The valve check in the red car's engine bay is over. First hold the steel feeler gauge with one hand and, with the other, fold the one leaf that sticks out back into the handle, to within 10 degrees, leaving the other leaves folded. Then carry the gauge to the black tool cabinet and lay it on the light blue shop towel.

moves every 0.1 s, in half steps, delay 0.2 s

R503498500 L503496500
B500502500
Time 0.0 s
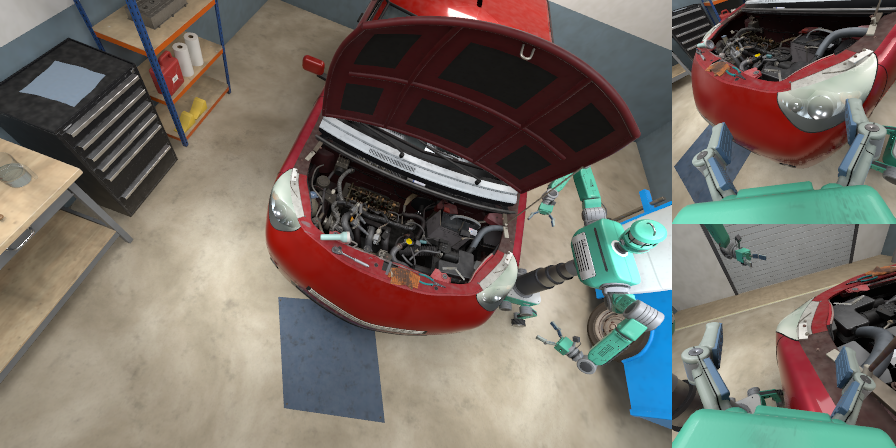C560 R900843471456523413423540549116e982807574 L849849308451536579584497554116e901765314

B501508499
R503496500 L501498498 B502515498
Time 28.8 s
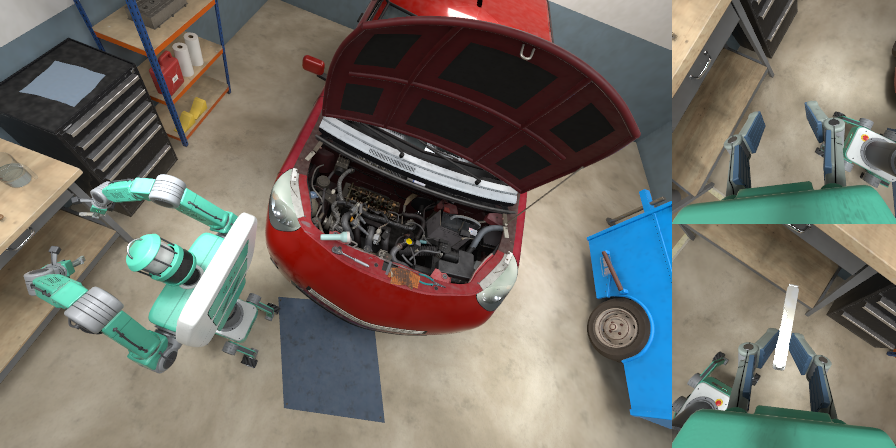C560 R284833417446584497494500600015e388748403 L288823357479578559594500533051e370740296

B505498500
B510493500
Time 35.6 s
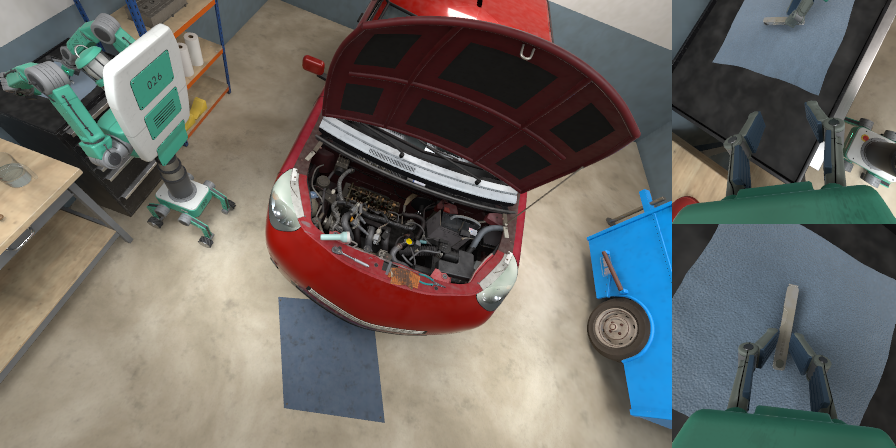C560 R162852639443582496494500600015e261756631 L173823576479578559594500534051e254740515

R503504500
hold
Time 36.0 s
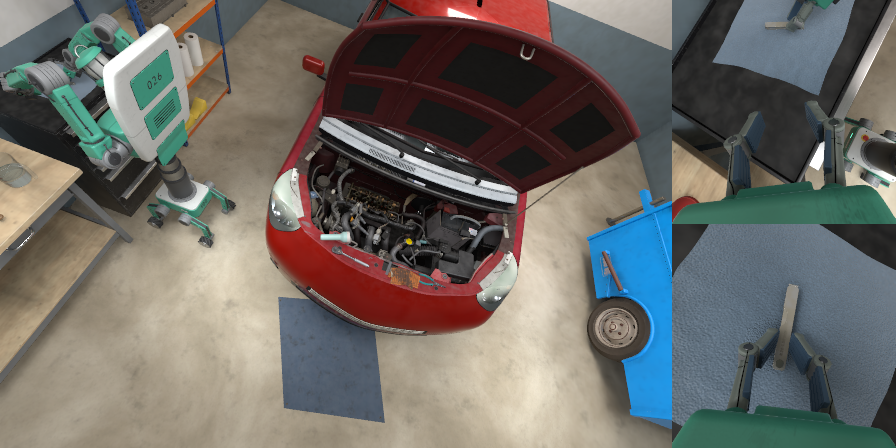C560 R162855639443582496494500600015e260757632 L173823576479578559594500534051e254740515

R501498498500500500511
hold
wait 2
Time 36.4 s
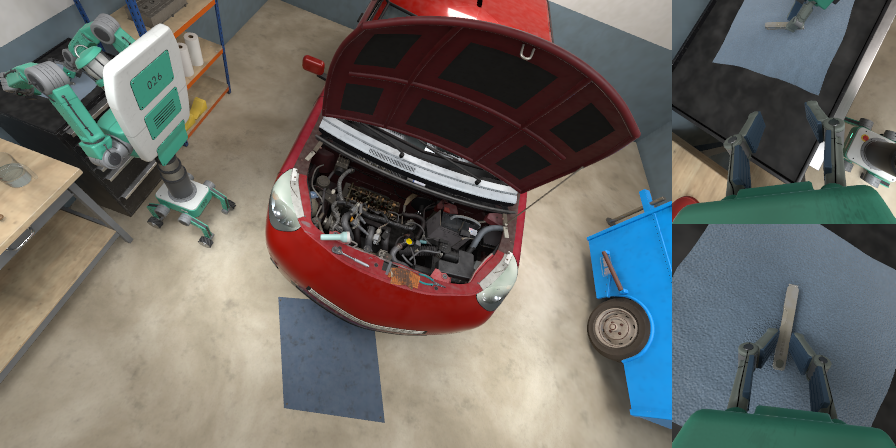C560 R162855639443582496494500600015e260757632 L173823576479578559594500534051e254740515

hold
hold
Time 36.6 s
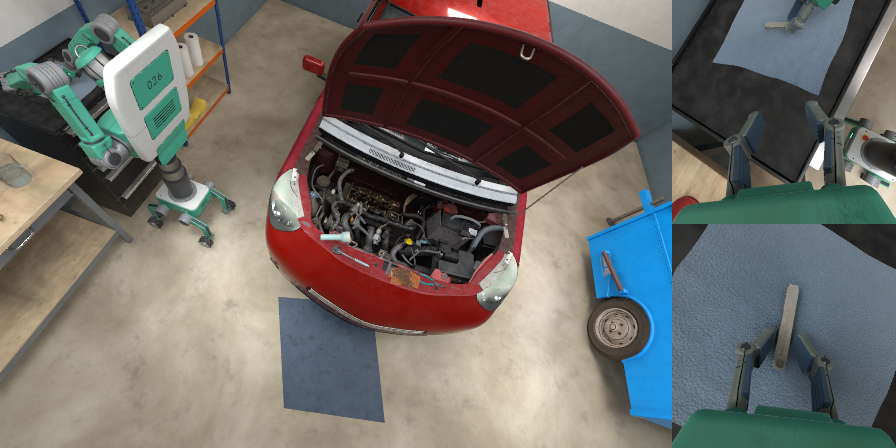C560 R162855639443582496494500600026e260757632 L173823576479578559594500534051e254740515

R503488500500500500504
R503476500
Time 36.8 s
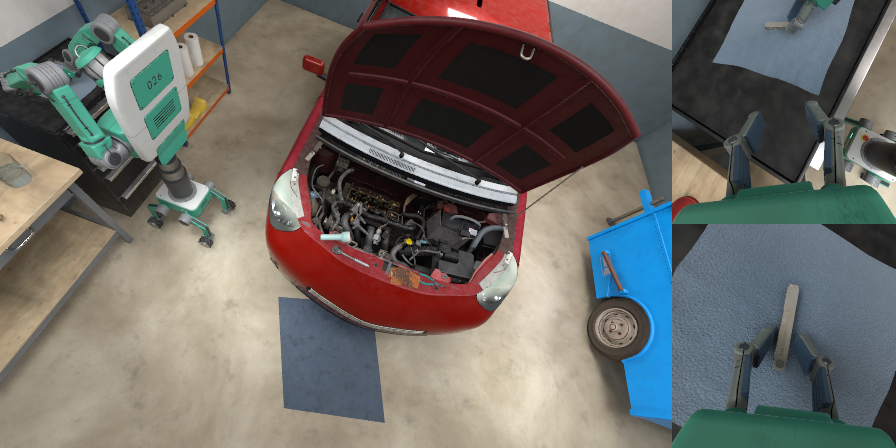C560 R162855639443582496494500600026e260757632 L173823576479578559594500534051e254740515

R508456499500500500520
R518436500
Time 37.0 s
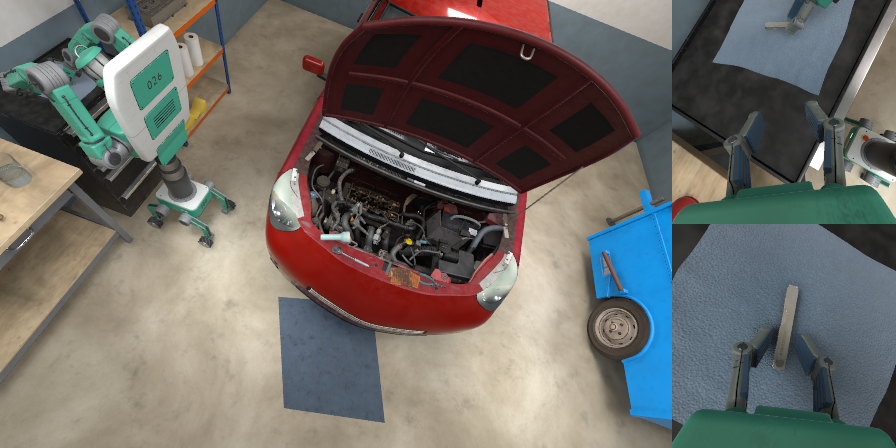C560 R162853639443582496494500600030e260757632 L173823576479578559594500534051e254740515

R533422501502500501527
R547420502
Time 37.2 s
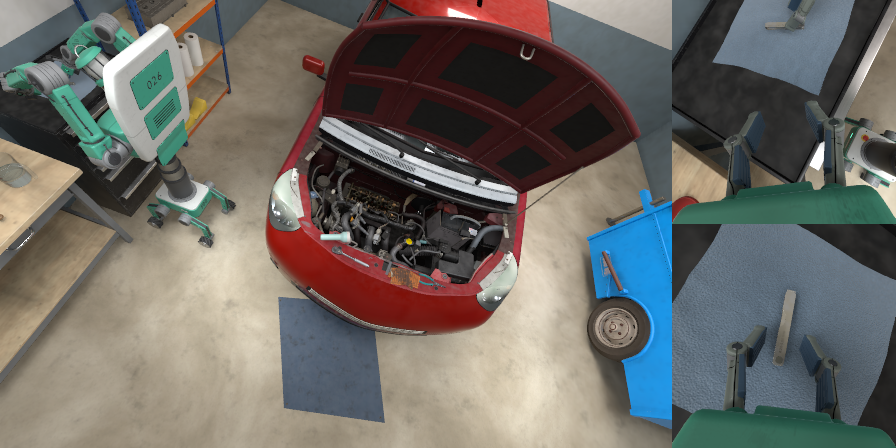C560 R163848639443582496494500600050e262755631 L172823576479578559594500534051e254740515

R553428502500500500517e559464494
R550444502
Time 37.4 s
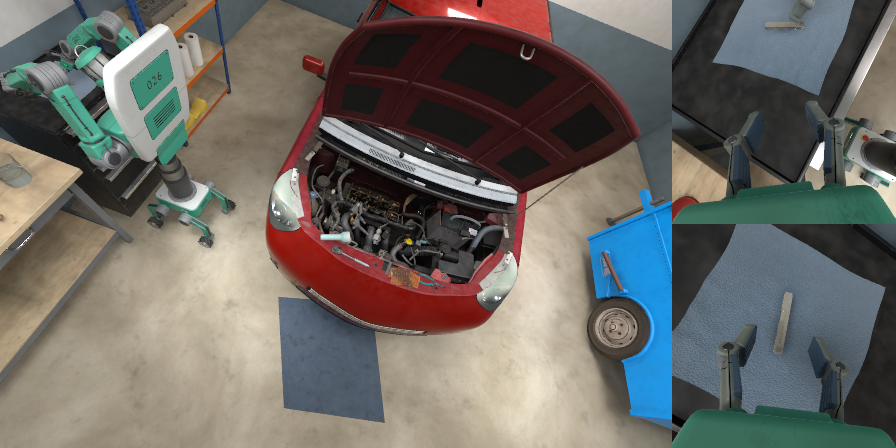C560 R167840639442582497494500600070e268751628 L173823576479578559594500534051e254740515

R536464503
R516484503
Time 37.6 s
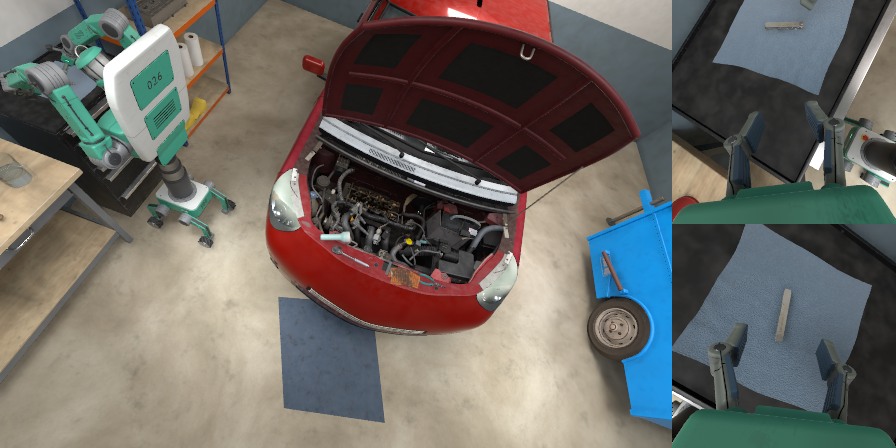C560 R173832639442582497494500600080e275746627 L173823575479578559594500534051e254740515

hold
hold
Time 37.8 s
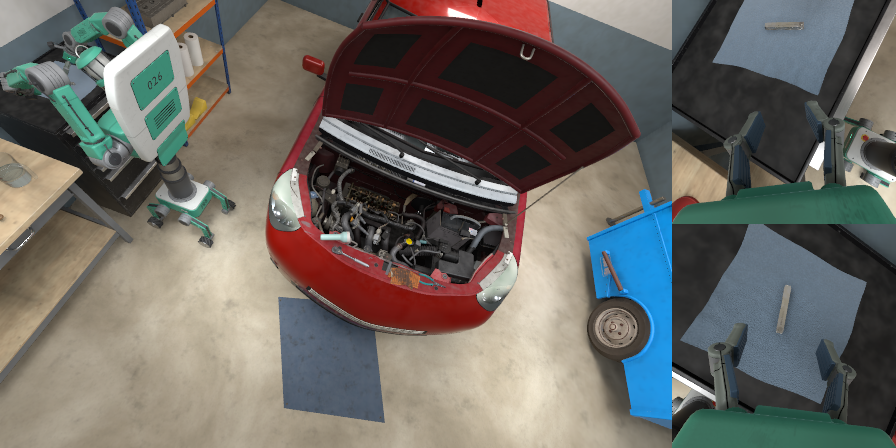C560 R176829640442582497494500600080e280744627 L173822576479578559594500534051e254740515

hold
hold
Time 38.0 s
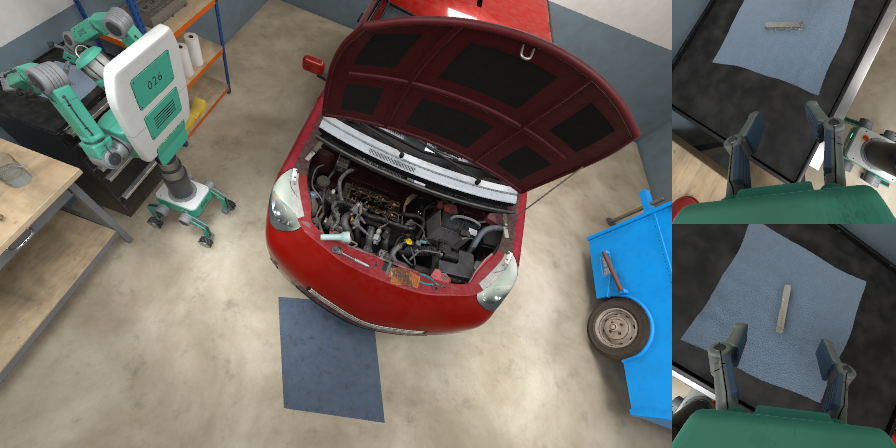C560 R176830640443582496494500600080e281744627 L173823576479578559594500534051e254740515

hold
R501498496
hold
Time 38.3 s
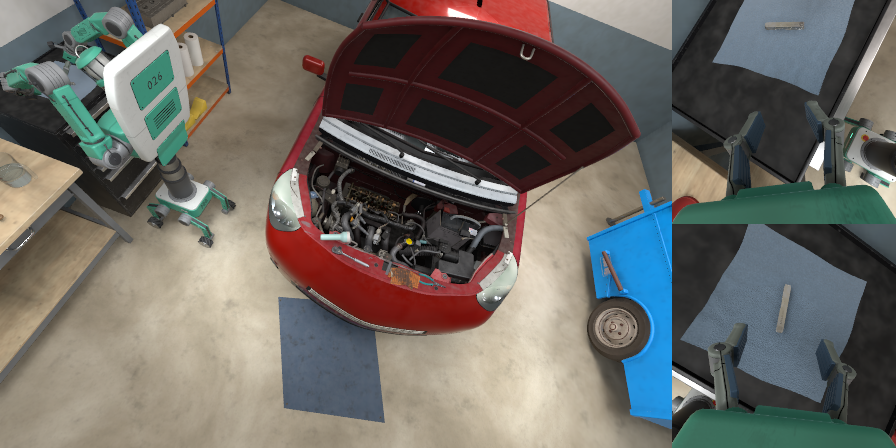C560 R176830640443582496494500600080e280744627 L173823576479578559594500534051e254740515

R503496497
hold
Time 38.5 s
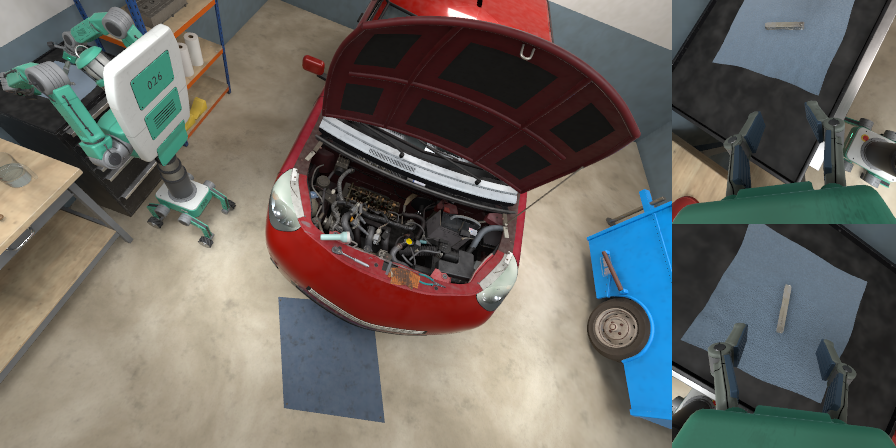C560 R176830639443582496494500600080e280744627 L173823576479578559594500534051e254740515

hold
hold
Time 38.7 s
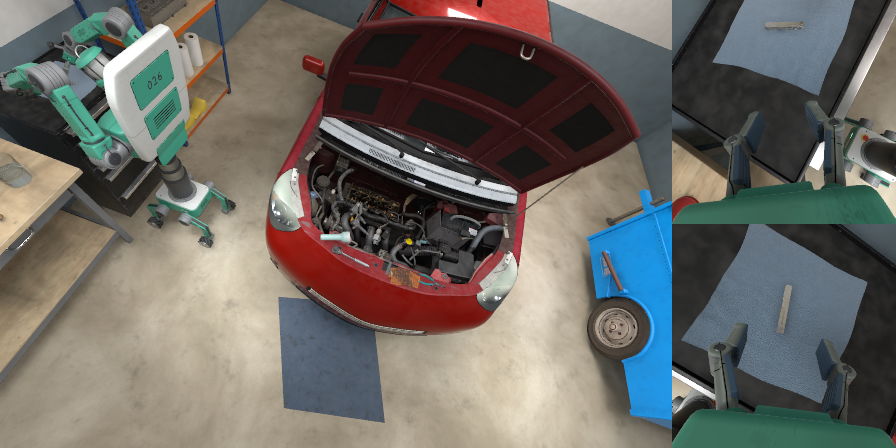C560 R176830639443582496494500600080e280744627 L173823576479578559594500534051e254740515

hold
hold
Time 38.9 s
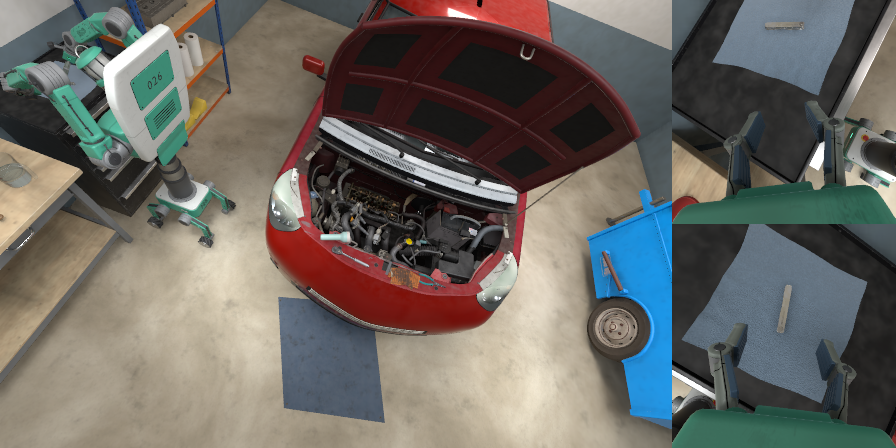C560 R176830639443582496494500600080e280744627 L173823576479578559594500534051e254740515

hold
hold
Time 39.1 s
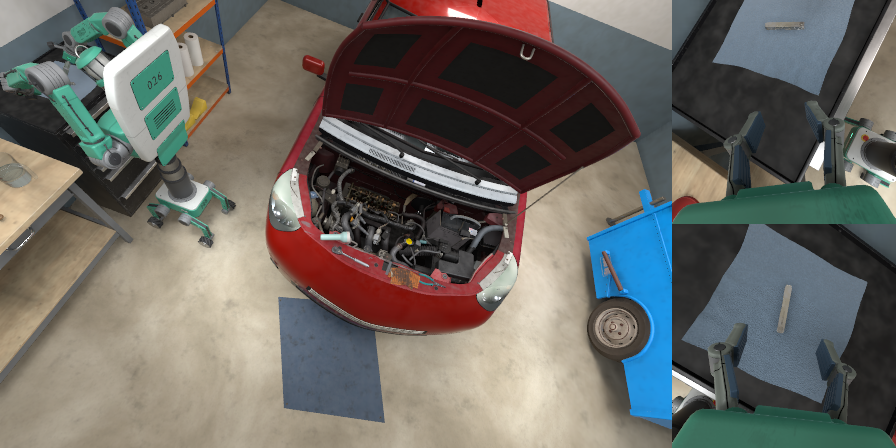C560 R176830639443582496494500600080e280744627 L173823576479578559594500534051e254740515

hold
hold
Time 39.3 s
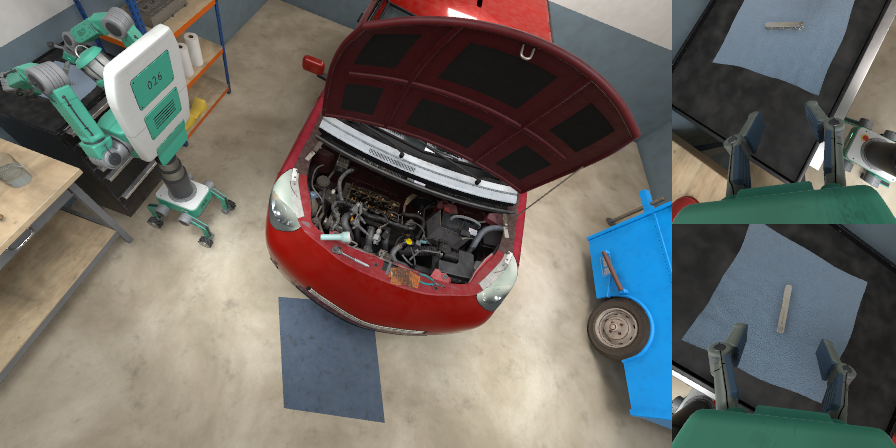C560 R176830639443582496494500600080e280744627 L173823576479578559594500534051e254740515

done
